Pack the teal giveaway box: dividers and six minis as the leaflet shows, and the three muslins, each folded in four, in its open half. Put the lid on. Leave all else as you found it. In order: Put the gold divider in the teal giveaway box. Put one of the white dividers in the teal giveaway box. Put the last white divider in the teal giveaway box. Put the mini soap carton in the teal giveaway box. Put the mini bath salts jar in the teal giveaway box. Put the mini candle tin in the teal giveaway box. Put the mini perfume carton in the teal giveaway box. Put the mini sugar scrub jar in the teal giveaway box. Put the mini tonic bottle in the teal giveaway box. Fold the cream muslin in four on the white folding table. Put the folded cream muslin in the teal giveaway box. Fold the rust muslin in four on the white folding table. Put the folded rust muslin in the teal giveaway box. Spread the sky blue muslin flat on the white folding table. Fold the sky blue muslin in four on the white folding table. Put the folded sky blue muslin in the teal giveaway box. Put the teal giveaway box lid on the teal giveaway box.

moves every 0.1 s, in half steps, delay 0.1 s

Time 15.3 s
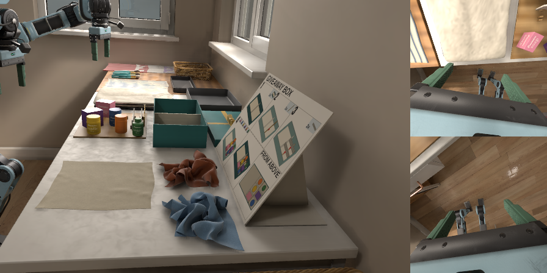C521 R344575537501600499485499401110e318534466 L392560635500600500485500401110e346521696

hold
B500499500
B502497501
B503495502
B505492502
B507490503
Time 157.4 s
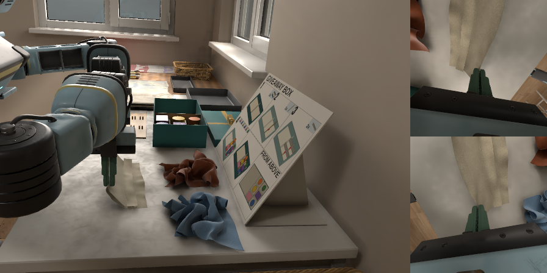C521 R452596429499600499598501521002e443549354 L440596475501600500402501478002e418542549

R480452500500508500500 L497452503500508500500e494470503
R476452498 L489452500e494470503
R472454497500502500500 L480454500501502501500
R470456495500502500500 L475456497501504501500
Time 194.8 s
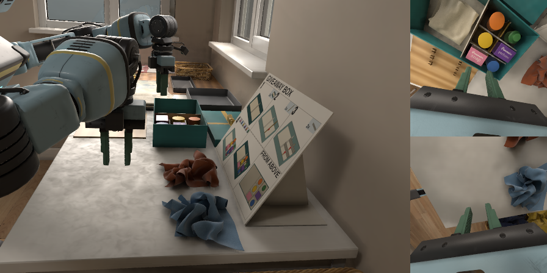C521 R460578418500600501599500514031e439540345 L468572543500600500538500408033e397535571

R512504513 L498504466500536500500
R512504513 L498504466500536500500
R512504513 L499504467499536501500
R512504513 L499504467499536501500
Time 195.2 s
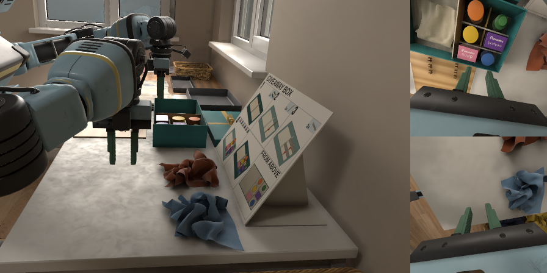C521 R462579421500600500599500514031e441540348 L467573535500600500512500401033e399536569

R511504512 L498506466500534500500
R511504512 L498504466500534500500
R512504513 L496504467500536500503
R512504513 L496504467500536500500e509496489
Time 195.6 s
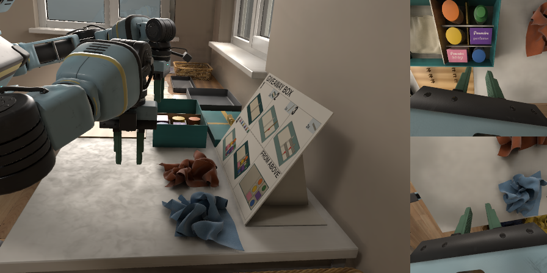C521 R465580423500600500599500514031e442541351 L467574528500600500486500401033e402537567

R512504513500500500503 L498504466500536500500e512496489
R512502513 L498504466500536500500e512500489
R512502513 L499506467500536500500e512502489
R511504514 L501506466500534500500e513500488
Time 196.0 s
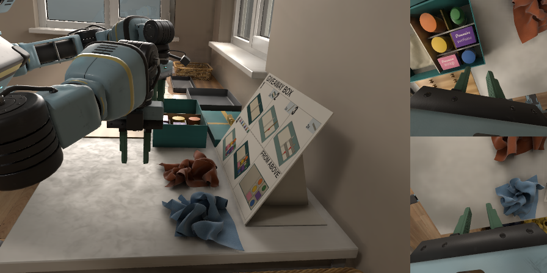C521 R468581426500600500599500514034e443541354 L466575521500600500460500408036e404537565

R514506514 L501508463500534500500
R515508516 L502510462500536500500
R515508519 L505514462500536500500
R517506520 L506516461500536500500
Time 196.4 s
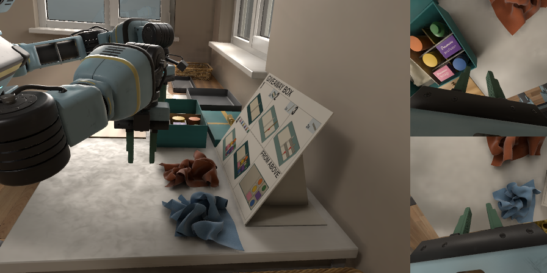C521 R470582430500600500599500514034e444542358 L467576513500600500437500422036e407537562

R517506520 L505516459500536500500
R517508520 L505514459500536500500
R517508520 L506516461500536500500
R517506520 L508518459500534500500e516504479
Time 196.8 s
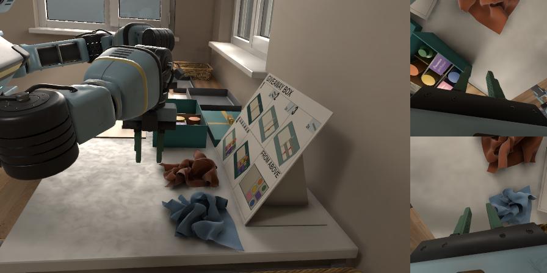C521 R474583433500600500599500514034e445542363 L468579506500600500421500439036e412539557

R517506520e504496524 L506516461500534500500e517500478
R515506522 L506514461500536500500
R517504520 L508514459499536499500
R515512519 L506520461500534500500
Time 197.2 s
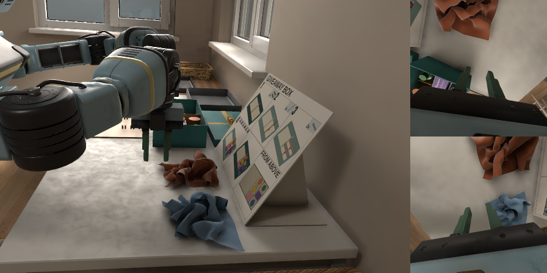C521 R477585438500600500599500514034e446542368 L470583496500600500406500465036e416539552

R517508517 L506514463500530500500
R510504513 L503510475500522500500
R505502509 L502506484500516500500
L500502492
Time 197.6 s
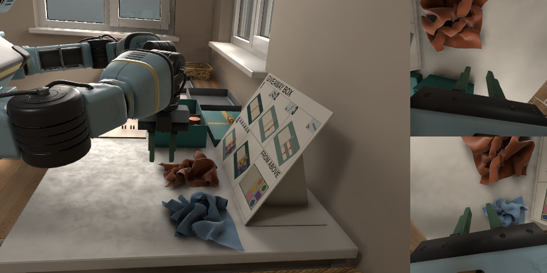C521 R480586441500600500599500514034e447543373 L471586489500600501401500484036e419541547

hold
hold
R500500500
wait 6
R501504504 L503504497497500500500
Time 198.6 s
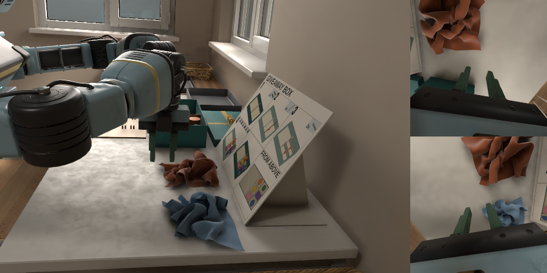C521 R480586442500600500599500514034e447543373 L471586488500600501401500486036e420542546

R500510508 L504510493
R500520517 L507520487494500500500
R500526523500502500500 L507526482493500498497
R501532527 L510530479490500498500
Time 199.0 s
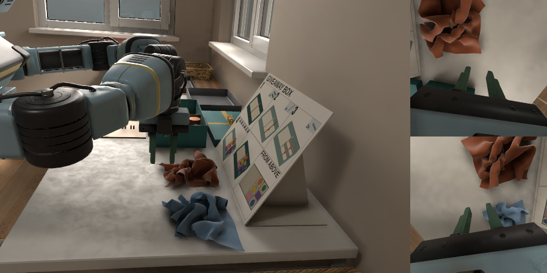C521 R480588444500600500599500514034e447544375 L472588487500600498401500487036e420543545

R501532527 L512532478490500498500
R501534527500500497500 L510534479490500498500e501516499
R501532524 L509532480490500498500
R500530520 L507528485493500498500
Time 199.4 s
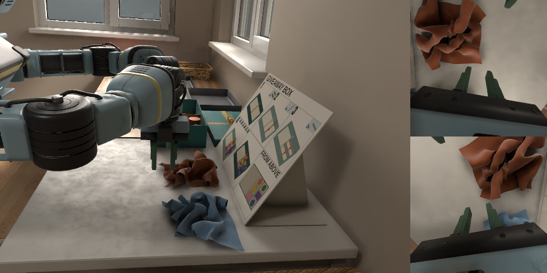C521 R481596450501600500599499513034e448547380 L474596482501600490401500487033e421548544

R501528516e500508514 L506528489
R504530507e500508508 L503530494
R504526504 L500528497
R504526501 L499526499
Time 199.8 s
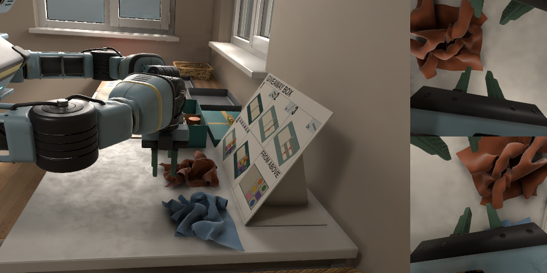C521 R481602453501600500599499513034e448550383 L475602480502599488401500487033e421551543

R503522500 L500522500
R501518499 L500516500
R501510501 L500510500
R501504501 L500506500
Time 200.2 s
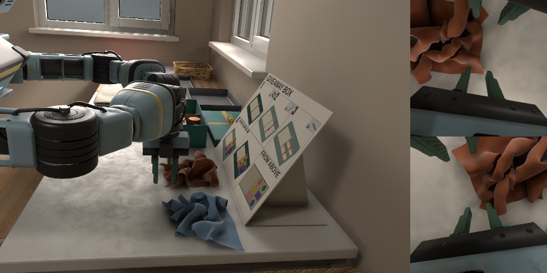C521 R482607453501600500599499513034e447553384 L475606480502599488401500487033e421553543

hold
hold
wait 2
R501500499 L499500501
R503502500
